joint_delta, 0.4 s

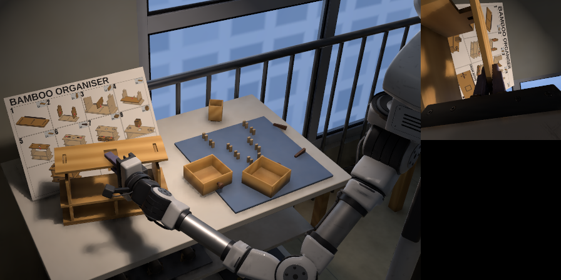R joints -85 49 75 91 75 22 -34, 868 272 183, 97 -25 0, 1 0 100, 8. Torso joints 622. Base. Camera -19 1070 1081, 47 -67 -58, -80 -60 3

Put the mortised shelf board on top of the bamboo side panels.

R504474490486487511541492 B500500500
